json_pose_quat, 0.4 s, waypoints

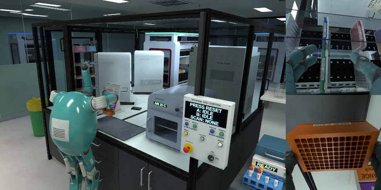R 585 15 102, 18 -5 -98, 33 95 1, 121, tips 0 -69 146, 12 69 147, -12 69 147. L 505 208 628, 89 45 -11, -8 -9 -99, 60, tips 0 39 145, 12 -38 147, -12 -38 146. Base. Camera -1442 -1201 938, 90 35 -26, 37 -93 1
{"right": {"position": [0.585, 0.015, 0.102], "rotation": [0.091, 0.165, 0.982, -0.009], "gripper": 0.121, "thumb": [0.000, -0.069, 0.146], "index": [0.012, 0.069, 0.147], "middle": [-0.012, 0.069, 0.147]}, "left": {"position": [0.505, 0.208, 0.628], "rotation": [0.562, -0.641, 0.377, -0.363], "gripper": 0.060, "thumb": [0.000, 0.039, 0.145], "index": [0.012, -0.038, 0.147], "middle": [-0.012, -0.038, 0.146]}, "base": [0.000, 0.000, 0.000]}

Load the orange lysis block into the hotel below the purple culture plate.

{"right": {"position": [0.540, 0.008, 0.148], "rotation": [0.085, 0.165, 0.983, -0.007], "gripper": 0.106, "thumb": [0.000, -0.047, 0.150], "index": [0.012, 0.051, 0.150], "middle": [-0.012, 0.051, 0.150]}, "left": {"position": [0.508, 0.199, 0.528], "rotation": [0.535, -0.618, 0.420, -0.395], "middle": [-0.012, -0.037, 0.146]}, "base": [0.000, 0.000, 0.001]}
